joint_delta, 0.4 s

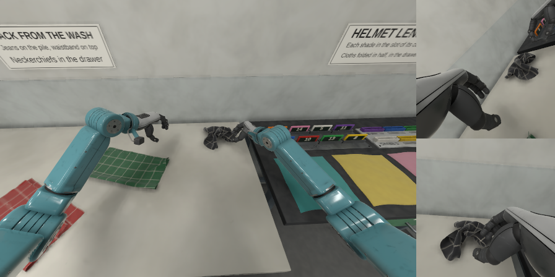R joints 45 23 -35 87 28 -51 60, 652 -119 930, 26 58 -77, 96 -26 13, 31, tips 15 24 124, 21 70 125, 4 71 125. L joints 45 31 -23 102 41 -67 6, 608 195 987, 28 -13 -95, -86 40 -31, 50, tips 15 -14 124, 21 -79 125, 4 -79 125. Torso joints 307. Base. Head 0 42. Camera 152 0 1369, 74 0 -67, 0 -100 0

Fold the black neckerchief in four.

R492436511425452541546497t500502500i500498500m500498500 L500500500500500500500501t500500500i500500500m500500500 E500501
